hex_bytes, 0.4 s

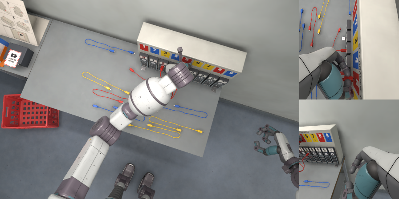R 498 1023 -25, -57 80 17, 38 7 92, 13, tips 24 34 133, 26 82 135, 9 54 93. L 172 1036 339, 65 65 40, 72 -69 -4, 0, tips 22 -42 133, 28 -69 136, 9 -56 78. Base. Camera 1286, -1 99 15, 100 1 0

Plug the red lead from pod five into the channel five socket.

800800800800800800E348008008008008008008008008007F67FE8087FD8727F6FFF81D76278D82988178180080080E800800800
